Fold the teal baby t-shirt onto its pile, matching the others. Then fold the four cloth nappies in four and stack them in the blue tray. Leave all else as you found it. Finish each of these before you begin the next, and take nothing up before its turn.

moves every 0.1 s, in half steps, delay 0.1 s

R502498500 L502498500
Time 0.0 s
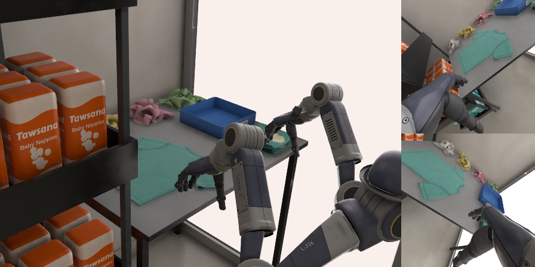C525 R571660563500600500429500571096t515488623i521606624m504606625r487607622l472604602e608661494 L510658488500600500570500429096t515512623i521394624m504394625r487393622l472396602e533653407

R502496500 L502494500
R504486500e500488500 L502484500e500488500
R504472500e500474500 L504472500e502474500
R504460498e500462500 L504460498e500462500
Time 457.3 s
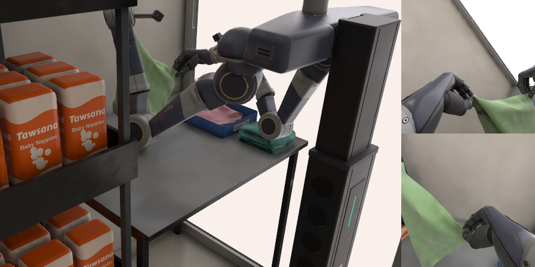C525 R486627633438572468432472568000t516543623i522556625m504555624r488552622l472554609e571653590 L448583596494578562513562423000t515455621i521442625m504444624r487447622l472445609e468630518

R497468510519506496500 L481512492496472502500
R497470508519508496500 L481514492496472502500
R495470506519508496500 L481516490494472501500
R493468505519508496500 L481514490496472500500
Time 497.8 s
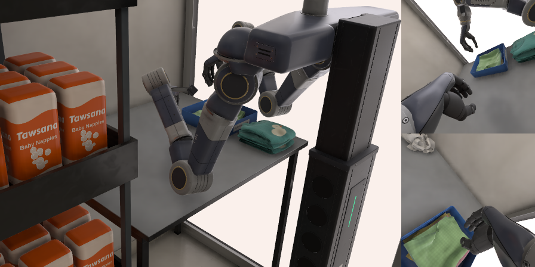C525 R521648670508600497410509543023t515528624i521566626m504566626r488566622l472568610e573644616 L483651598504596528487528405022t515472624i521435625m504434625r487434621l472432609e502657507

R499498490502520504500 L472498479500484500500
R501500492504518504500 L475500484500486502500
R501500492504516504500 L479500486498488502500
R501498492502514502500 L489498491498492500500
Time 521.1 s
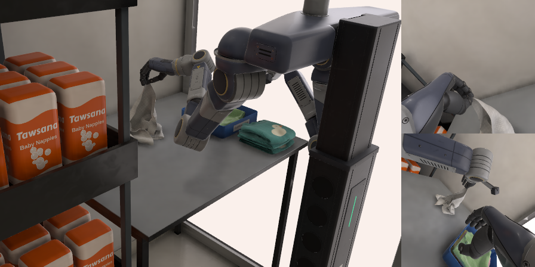C525 R533646624465593513413463532049t515515624i521578626m504579626r487579622l473582610e609660568 L460639636448583520577555469000t515453621i521446625m504448624r487450622l472448610e501643545

L508558517497514492500
L506558517497514492500
L507558515497512494500
L507558515497512494500
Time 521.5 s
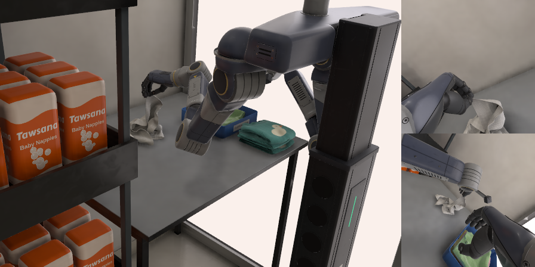C525 R533646624465593513413463532049t515515624i521578626m504579626r487579622l473582610e609660568 L462652640456587523577550460000t515453621i521446625m504448624r487450622l472448610e502645542

L508558517497514492500
L509560515497514492500
L509560515497514494500
L507554513497514494500
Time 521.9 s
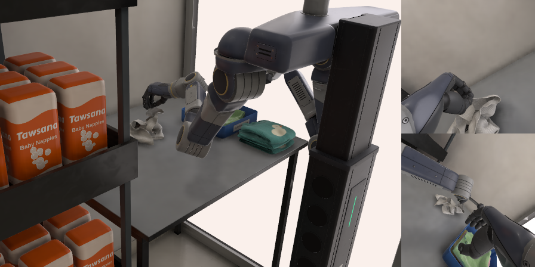C525 R533646624465593513413463532049t515515624i521578626m504579626r487579622l473582610e609660568 L463666644463590524575544451000t515453621i521446625m504448624r487450622l472448610e503646541

L505532507
hold
L502498498500502500500
hold
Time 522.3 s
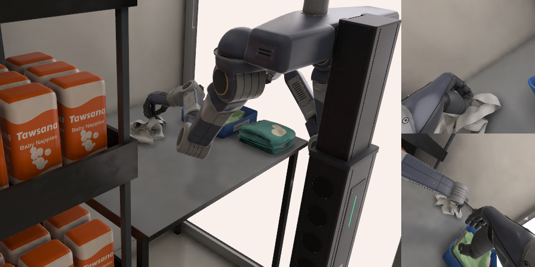C525 R533646625465593513413463532049t515515624i521578626m504579626r487579622l473582610e609660568 L465674646467591525574541446000t515453621i521446625m504448624r487450622l472448610e503647540

hold
L501500512500510500500
L499504526498520498500
L499504530498524498500
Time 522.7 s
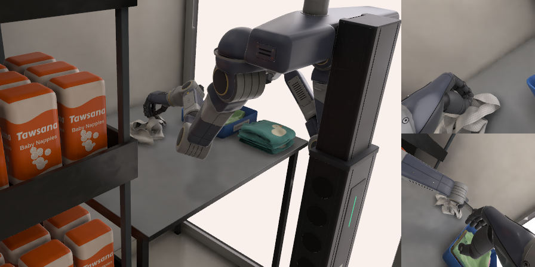C525 R533646624465593513413463532049t515515624i521578626m504579626r487579622l473582610e609660568 L465674647468591526572541443000t515453621i521446625m504448624r487450622l472448610e503647540

L499506530498526498500
L499508530498526498500
L497510528498524498500
L497512526498522498500
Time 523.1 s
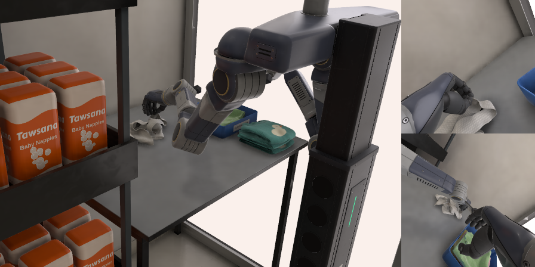C525 R533646625465593513413463532049t515515624i521578626m504579626r487579622l473582610e609660568 L465676655475592529560538430000t515453621i521446625m504448624r487450622l472448610e500644542

L497514526496522498500
L495516526496522498500
L495520526496522498500
L495524526494522495500
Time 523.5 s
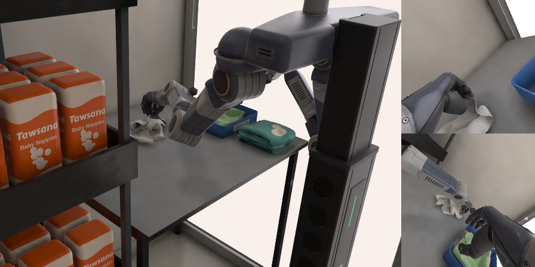C525 R533646624465593513413463532049t515515624i521578626m504579626r487579622l473582610e609660568 L464679661482594530548535420000t515453621i521446625m504448624r487450622l472448610e496639546

L494522523494520495500t502490496
L495512514t502494498i499507498m500501500r500498500l500499500
L500502502498502500500t501505501i499500500m500496501r500493500l500495500
L502498498498500500500t500512503i500496500m500493501r500492500l500490500
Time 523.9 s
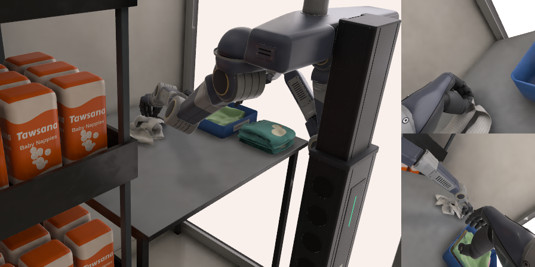C525 R533646625465593513413463532049t515515624i521578626m504579626r487579622l473582610e609660568 L463684666488595528538531413000t515453622i521445625m504448624r487450622l472448610e494632552

L500498498498500498500t501512503i500495500r500492500l500492500
L500500498496500498500t501514502i500492500m500493500r500493500l500494499
Lt500507500i500495500m500496500l500496500
L500500498498500500500t500507500i500495500m500494500r500494500l500494500
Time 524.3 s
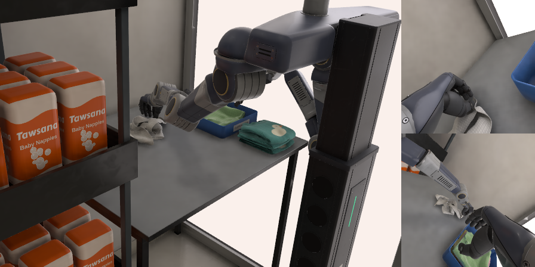C525 R533646624465593513413463532049t515515624i521578626m504579626r487579622l473582610e609660568 L463684666489596526538529412010t515465624i521440625m504441625r487440621l472439609e494631554

L500500496498500500500t500506500l500495500
L500500496498500498500t500509500i500496500m500495500r500495500l501494500
L500500498498500498500t500509500
L500500498498500500500t499508501
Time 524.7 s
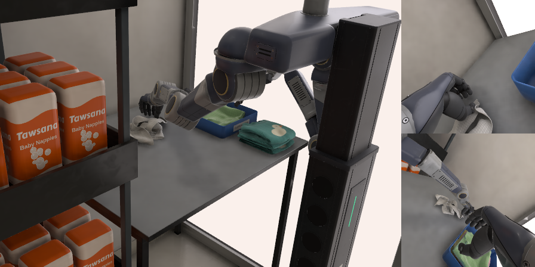C525 R533646624465593513413463532049t515515624i521578626m504579626r487579622l473582610e609660568 L463684666490596525538527412021t515471624i521435625m504435625r487434621l472433609e494630554

Ll500499500
L502502496
hold
Lt500503501
L501486494
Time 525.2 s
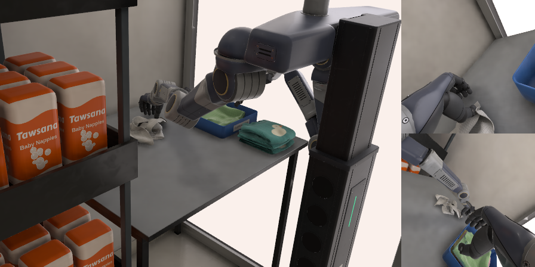C525 R533646624465593513413463532049t515515624i521578626m504579626r487579622l473582610e609660568 L463684666490596524538526411027t515475624i521433625m504433625r487432621l473430609e494629555

L501466492
L501450492t500499500
L501446490i500498501m500499501r500499500l500499500
L500448476500496500500t500497499i500498500m500499500e482510476
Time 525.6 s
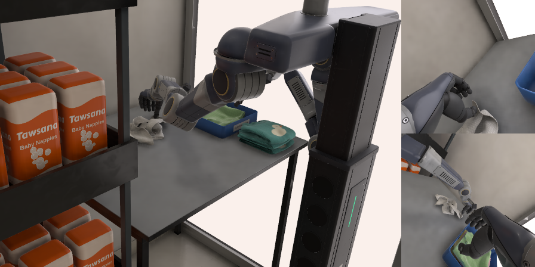C525 R533646625465593513413463532049t515515624i521578626m504579626r487579622l473582610e609660568 L463678665490596524538526411030t515478625i521433625m504433625r487432621l473430609e492631553

L498450458502490500500t500499500i500498500m500498500r500498500l500498500
L497454447502488500500
L497456445500488500500t500502500i500498500m500498500r500498500l500498500
L497460445500488500500t500501500
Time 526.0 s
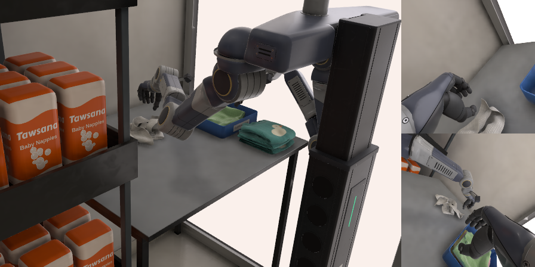C525 R533646624465593513413463532049t515515624i521578626m504579626r487579622l473582610e609660568 L462667658488596525543527414030t515476624i521431625m504431625r487431621l473428609e490636545

L497466445500488500500t500502500i500498500m500498500r500498500l500498500
L500474444500490500500
L500480442500490500500t500502500i500498500m500498500r500498500l500498500
R487502511 L500486440500488500500
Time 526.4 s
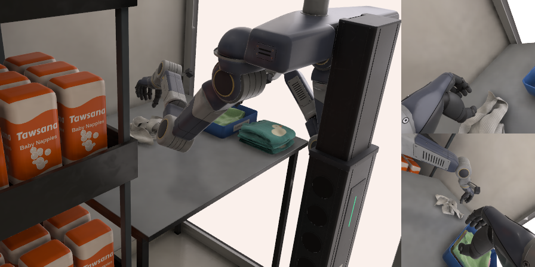C525 R533646624465593513413463532049t515515624i521578626m504579626r487579622l473582610e609660568 L462660646486596524550528418033t515477624i521429625m504429625r487429622l473426609e490642537

R469504529500500498500 L500490440498490500500t500502500i500498500m500498500r500498500l500498500
R462506538 L500494440498490500500
R460506540498500498500 L500496438498490500500t500502500i500498500m500498500r500498500l500498500
R462506538498500498500 L502494436498490500500
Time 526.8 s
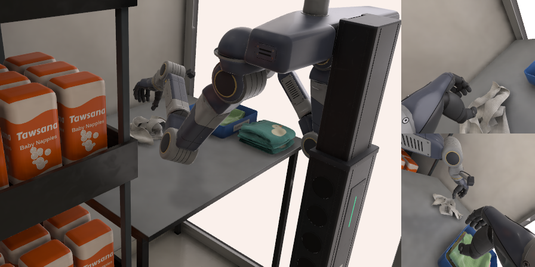C525 R527647630466593513412464532049t515515624i521578626m504579626r487579622l473582610e603661574 L462658633484596523557528423037t515479624i521427625m504427625r487427622l473424609e493647529

R462506538500500498500 L504494434498492500500t500502500i500498500m500498500r500498500l500498500
R462506538500500498500 L505496432498492500500
R462506538500500498500 L503496432498490500500t501502500i500498500m500498500r500498500l500498500
R462506538500500498500 L503496432498490498500t501502500m500498500
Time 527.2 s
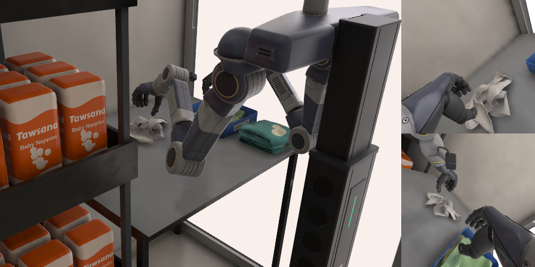C525 R518648639468594511411466532049t515515624i521578626m504579626r487579622l473582610e595660583 L462657619483596521562527427041t514481624i521425625m504425625r487425622l472422609e498653521

R460506538500500498500 L505498430498492498500t500502500i500498500m500498500r500498500l500498500
R460506538500500498500 L505498428498492498500t500502500r500498500
R462504536500500498500 L505500430496492498500m500499500
R477502526500502498500 L503500452
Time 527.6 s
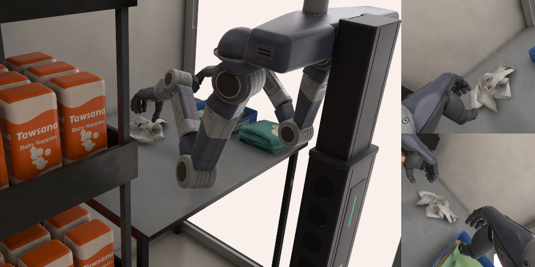C525 R509650647470595511411468532049t515515624i521578626m504579626r487579622l473582610e587658591 L463656604483597519568526431045t515483624i521423625m504423625r487422622l472420609e506657512

R493500509
L502498498
hold
L502500500500498500500
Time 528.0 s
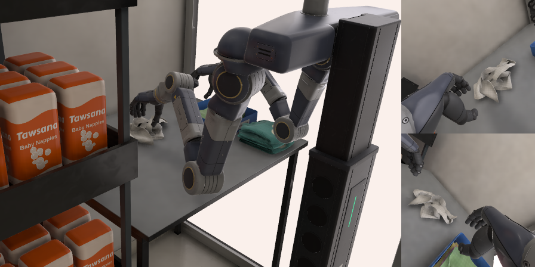C525 R506651651471595511410469532049t515515624i521578626m504579626r487579622l473582610e585657594 L464656597483597517569524432046t515484624i521423625m504422625r487422622l472420609e510658510

L503508508498488498500
L506518521498478496500e478492520
L507522527496472496500
L507524527497468494500
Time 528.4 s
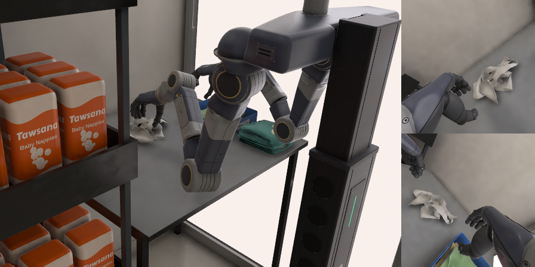C525 R506651651471595511411469532049t515515624i521578626m504579626r487579622l473582610e585657594 L464658600483597515575523438046t515484624i521422625m504422625r487422622l472420609e507658512

L509524527497468494500
L509522527496470496500
L507522527498470496500
L505524527499468494500
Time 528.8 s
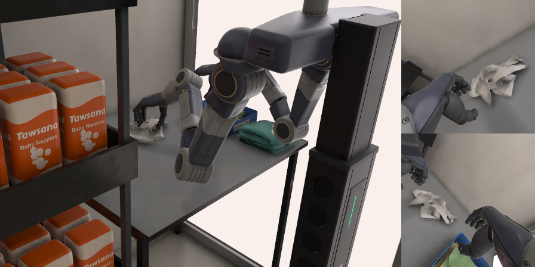C525 R506651651471595511411469532049t515515624i521578626m504579626r487579622l473582610e585657594 L466664606484598508588518457046t515484624i521422625m504422625r487422622l472420609e503655520

L505524527497468494500
L508522525497470494500
L506514517498480496500
hold
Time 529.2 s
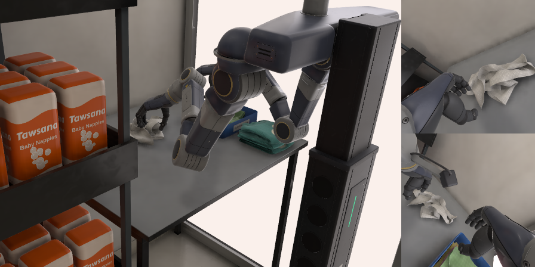C525 R506651651471595511411469532049t515515624i521578626m504579626r487579622l473582610e585657594 L467669612488599503597513479046t515484624i521422625m504422625r487422622l472420609e501651531

hold
hold
hold
L500510500501498508500r500501500
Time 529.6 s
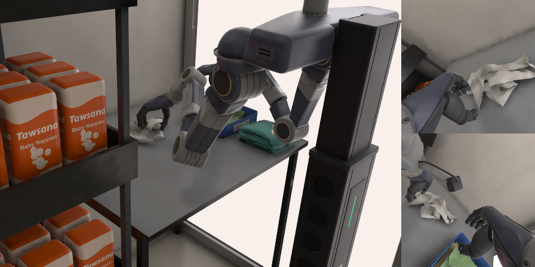C525 R506651651471595511411469532049t515515624i521578626m504579626r487579622l473582610e585657594 L467670613488599503598512482046t515484624i521422625m504422625r487422622l472420609e501650532

L498518502503496514500t500498500i500501500l500501500
L496522502502496516500t500499500m500501500
L496522504502496516500m500501500r500501500
L498522504504496517500i500501500
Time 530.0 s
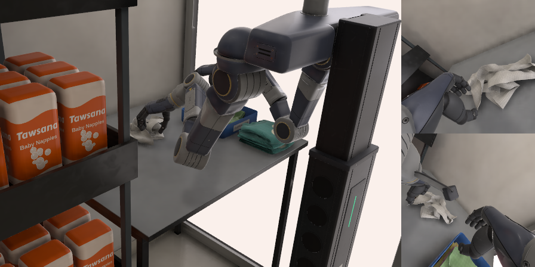C525 R506651651471595511411469532049t515515624i521578626m504579626r487579622l473582610e585657594 L466673613480598503597520484045t515483624i521423625m504422625r487422622l472421609e502651531

L498522502504496517500m500501500
L500520500
L500518502
L500516502
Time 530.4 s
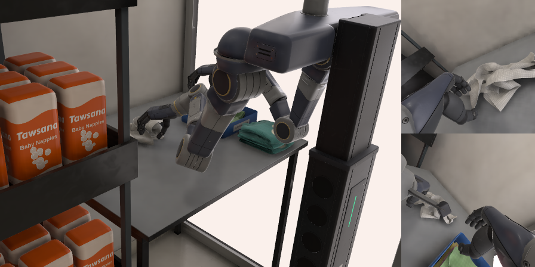C525 R506651651471595511411469532049t515515624i521578626m504579626r487579622l473582610e585657594 L465678614470595504594531487044t515483624i521424625m504424625r487423622l472421609e504652530

L502516500
L502518500
L502516502
L502510500
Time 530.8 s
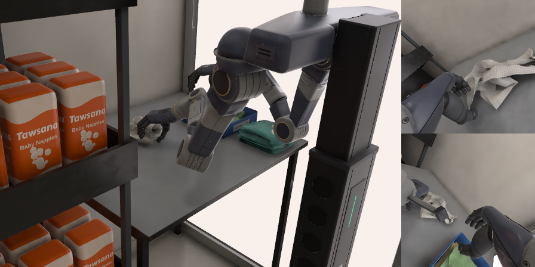C525 R506651651471595511411469532049t515515624i521578626m504579626r487579622l473582610e585657594 L465682615470595504594531487044t515483624i521424625m504424625r487423622l472421609e504652530

Lr500503500l500503500
L498502498t501495500i500503500m500501500r500506500l500506500
L496504498500500502500t501489498i500506499m500503499l500506500
L494504499t502483497i500509499m500505499r500504500
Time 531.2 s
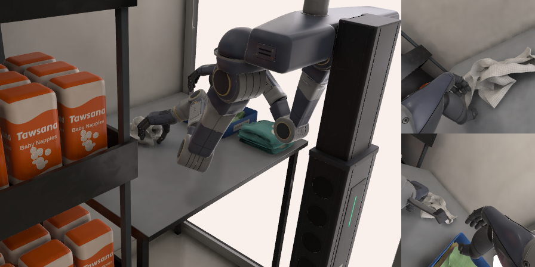C525 R506651651471595511411469532049t515515624i521578626m504579626r487579622l473582610e585657594 L465683615470595505594530487042t515481624i521425625m504424625r487426622l472424609e504652531

L494502499i500508499m500505499r500503500l500503500
Lt501489498i500507499m500506500r500504500l500504500
L496500498t500490498i499507499m500506500r500505500l500505500
L496500498t500491498i499506499m500506500r500505500l500505500
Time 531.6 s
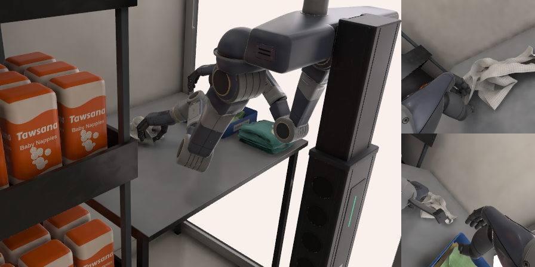C525 R506651651471595511411469532049t515515624i521578626m504579626r487579622l473582610e585657594 L464684615469595504594531487018t517465621i521434624m504430624r487431622l472429609e504652531

L496500500t500493498i500506499m500505499r500505500l500505500
L496500500t500495498i500505499m500505499r500504500l500505500
L496500500t500496499i500504499m500504499r500504500l500504500
L496500500i500504499r500503500l500503500
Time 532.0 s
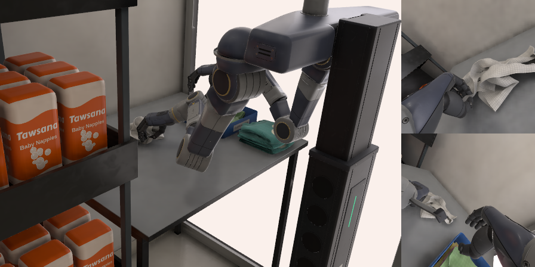C525 R506651651471595511411469532049t515515624i521578626m504579626r487579622l473582610e585657594 L463684615469595504594531487002t517456619i521441623m504437624r487437622l472435609e504652531

L496500500t500496499i500504499m500502500r500503500
L496500498t500495499i500505499m500503500l500502500
L496500498r500502500
L496502500t500495498i500506499r500502500l500502500
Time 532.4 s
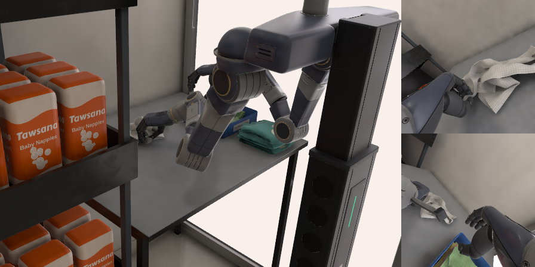C525 R506651651471595511411469532049t515515624i521578626m504579626r487579622l473582610e585657594 L462685615469595504594531487000t517455620i521442623m504440623r487441622l472439609e503652531

L496502500t500494498i500507498m500503500r500503500l501503500
L496500498
L496500498t500493498i499507498
L496500500i499508498m500503499r500501500l500501500
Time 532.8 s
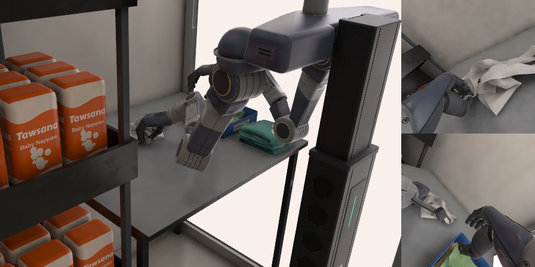C525 R506651651471595511411469532049t515515624i521578626m504579626r487579622l473582610e585657594 L461685616469595504594531487000t517455620i521442624m504442624r487444622l473442609e503651531

L496500500t500492497r500501500l500501500
Li500509497m500503499r500502500l500502500
Lt501491496i500509497m500503499
L500500498
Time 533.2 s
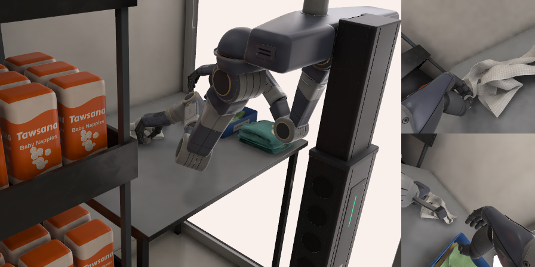C525 R506651651471595511411469532049t515515624i521578626m504579626r487579622l473582610e585657594 L460685616469595504594531487000t517455621i521443625m504444624r487446622l473444609e503651531

Lr500501500
Lm500503499l500501500
Li499509497
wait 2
L499492494500504500500t501490496
L497486490500506500500r500501500
L495484489500508500500
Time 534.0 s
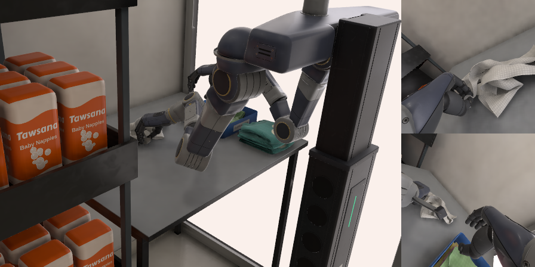C525 R506651651471595511411469532049t515515624i521578626m504579626r487579622l473582610e585657594 L460685615469595505594531486000t516455621i521443625m504444624r487447622l473445609e503652530

R496500500 L495482489500510500500i500510496m501503499
R480504504498504498500 L493478487502512502500l500501500
R461508508498510496500 L490476483502514502500
R453510511499514494500 L488476481500516502500i499510497
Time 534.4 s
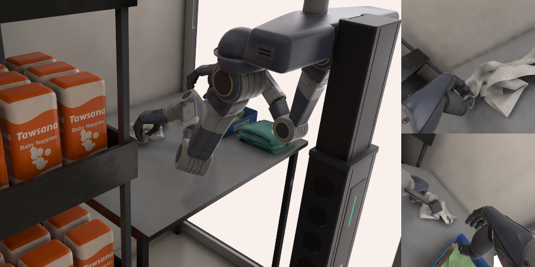C525 R504651651472595511411470534049t515515624i521578626m504579626r487579622l473582610e584657594 L459681613469595507593532479000t517455621i521443625m504444624r487448622l473445609e503653526

R451512511499514494500 L486478481500518502500
R453512511498514496500 L486480483500518502500e499508468
R455514512498514496500 L486482483502518500500t500489496i499510496m500504499
R455516510496514496500 L484484480502520500500r500501500
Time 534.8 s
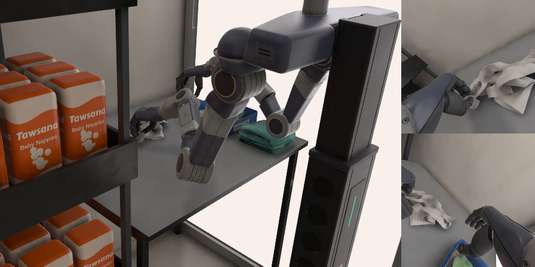C525 R494654654477597512414475543049t515515624i521578626m504579626r487579622l473582610e577654597 L455676610469594511589533468000t517455621i521444625m505445624r487448622l473446609e504656519

R455516510498512496500 L482488480500520502500
R457518510498512496500 L480488482500520502500t501488495i499511496l500501500
R457520510498514496500 L480488482502520500500r500501500
R457522510498514496500 L478488480502520500500
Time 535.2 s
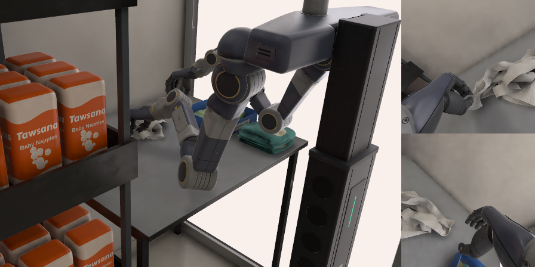C525 R484658657482598511417479552049t515515624i521578626m504579626r487579622l473582610e571651600 L451674606471594516583533455000t516455622i521443625m504445625r487449622l473446609e506657512

R457524508496512496500 L476490480500520502500i500511496m500504498
R459524508496512496500 L476492480500520502500
R461524508498512498500 L478494482502518500500
R467520507500510498500 L487496489502512500500
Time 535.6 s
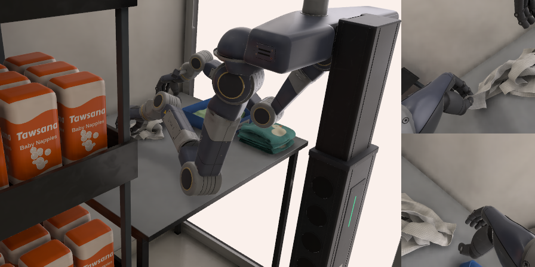C525 R474664659488599510422484561049t515515624i521578626m504579626r487579622l473582610e564647602 L446672602473594521574534443000t517455622i521444625m504445624r487449622l473447609e509658507

R476516504500508498500
R481514504498508500500 L502498498
R484514502498506500500
hold
